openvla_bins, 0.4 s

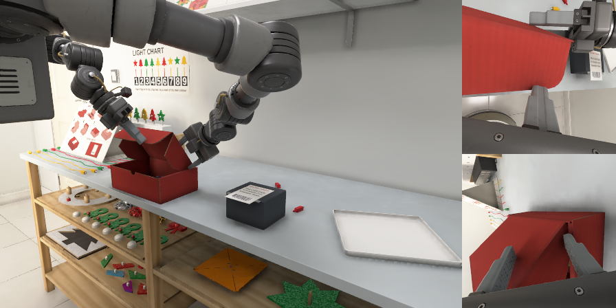R -145 5 981, -59 42 69, 53 85 -6, 68. L -263 -44 889, 65 73 21, 54 -25 -80, 0. Base. Camera 1149, 1 -97 -22

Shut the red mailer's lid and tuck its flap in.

124 129 124 156 134 109 162 129 152 134 133 122 133 0 128 128 128
